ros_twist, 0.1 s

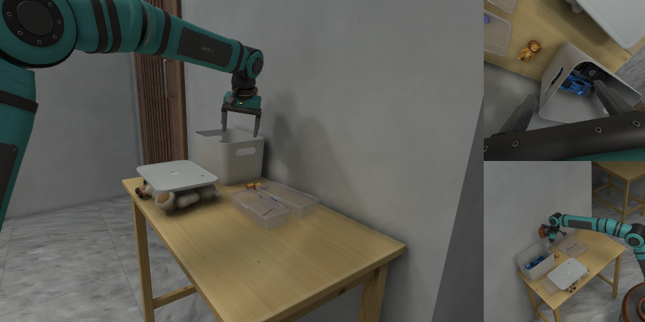R 757 -454 196, 32 6 -94, 19 97 13, 94. Base. Camera -204 -440 370, 96 -2 -28, -2 -100 1

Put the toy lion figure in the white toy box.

twist: {linear: {x: -0.112, y: -0.086, z: -0.083}, angular: {x: -0.19, y: -0.35, z: 0.60}}
gripper: {position: 0.094}
cmd_vel: {linear: {x: 0.000, y: 0.000}, angular: {z: 0.00}}
